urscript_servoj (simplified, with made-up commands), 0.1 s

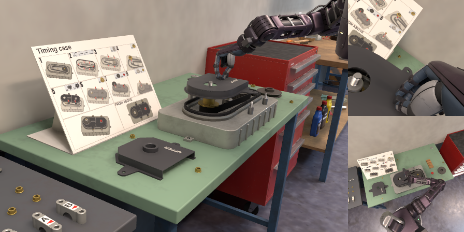R joints 8 71 -29 130 23 -67 78, 424 -291 169, 12 7 -99, 93 -35 9, 3, tips 12 30 104, 20 45 106, 5 47 106, -8 36 47, -18 35 43. Torso joints 821. Base. Camera 238 950 455, 25 -91 -33, -96 -28 7
servoj([0.1325, 1.2426, -0.5062, 2.2625, 0.4012, -1.1762, 1.3630])
rq_move(245)
set_thumb([0.012, 0.030, 0.104])
set_index([0.020, 0.045, 0.106])
set_middle([0.005, 0.047, 0.106])
set_ring([-0.008, 0.036, 0.047])
set_little([-0.018, 0.035, 0.043])
set_torso([0.821])
set_base([0.000, 0.000, 0.0000])

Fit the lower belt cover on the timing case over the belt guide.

servoj([0.1066, 1.2125, -0.5228, 2.2285, 0.3515, -1.1453, 1.3657])
rq_move(255)
set_thumb([0.021, 0.071, 0.075])
set_index([0.013, 0.017, 0.088])
set_middle([0.003, 0.025, 0.091])
